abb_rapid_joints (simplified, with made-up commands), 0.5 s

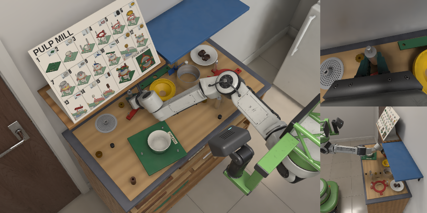R joints 20 89 -126 79 38 -45 -81, 1070 120 52, 71 -1 -71, -2 -100 0, 23. Torso joints 398. Base. Camera 341 601 1359, 39 -36 -85, -68 -74 0
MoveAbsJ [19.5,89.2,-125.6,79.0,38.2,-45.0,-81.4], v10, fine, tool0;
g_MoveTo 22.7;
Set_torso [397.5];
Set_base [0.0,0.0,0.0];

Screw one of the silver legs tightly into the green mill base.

MoveAbsJ [20.3,93.3,-123.8,90.9,38.7,-56.3,-73.6], v150, fine, tool0;
g_MoveTo 0.1;
